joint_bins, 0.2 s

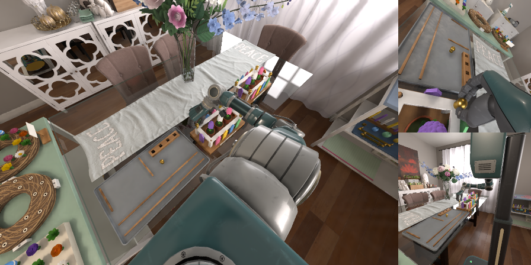R joints -11 49 9 98 85 -75 -71, 390 -339 124, 2 1 -100, 40 92 2, 17, tips 15 31 125, 23 62 126, 6 64 125, -10 40 59, -21 40 53. Torso joints 810. Base. Head -46 60. Camera 98 -53 754, 34 -35 -87, -72 -69 0

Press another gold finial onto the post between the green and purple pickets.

128 128 128 128 128 128 128 8 127 127 128 128 129 128 128 129 128 128 129 127 128 128 127 128 128 128 128 128 128
